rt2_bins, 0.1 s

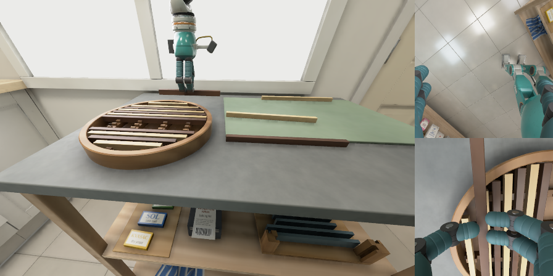R 519 -341 87, 0 0 -100, -63 78 0, 6, tips 0 -13 129, 12 10 131, -12 10 131. L 321 403 312, 0 -1 -100, 0 -100 1, 126, tips 0 75 145, 12 -74 147, -12 -74 147. Base. Head -46 33. Camera 170 -64 196, 59 -61 -54, -72 -70 0

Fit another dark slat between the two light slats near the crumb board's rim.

0 144 137 124 128 128 128 255 128 128 128 128 128 128 128 128 128 128 128 128 128 128 128 0 128 128 128 128 128 128 128 128 128 128 128 128 128 128
